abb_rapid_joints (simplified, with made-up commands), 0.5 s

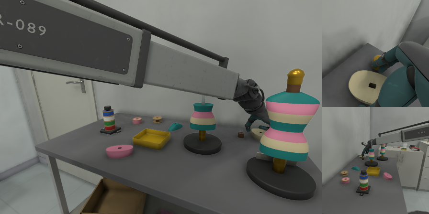R joints 34 75 263 -17 -34 62, 765 -489 837, 41 10 -91, 22 -97 0, 72, tips 15 4 122, 24 91 123, 6 91 123, -8 31 78, -18 32 70. Torso joints 699. Base. Camera 87 -364 1094, 87 42 -25, 42 -90 -4
MoveAbsJ [34.1,75.4,262.7,-16.9,-34.1,61.9], v10, fine, tool0;
g_MoveTo 72.2;
Set_thumb [15.1,3.9,122.2];
Set_index [23.9,90.9,122.5];
Set_middle [6.1,91.3,123.1];
Set_ring [-8.2,31.5,78.2];
Set_little [-18.2,32.2,70.3];
Set_torso [699.1];
Set_base [0.0,0.0,0.0];

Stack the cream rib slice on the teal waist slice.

MoveAbsJ [34.1,74.1,266.9,-17.4,-32.8,62.6], v40, fine, tool0;
g_MoveTo 59.9;
Set_thumb [15.1,9.9,122.2];
Set_index [23.9,85.9,123.5];
Set_middle [6.1,83.0,123.1];
Set_ring [-8.3,31.0,77.4];
Set_little [-17.9,32.3,70.5];
Set_base [0.0,-0.2,0.0];
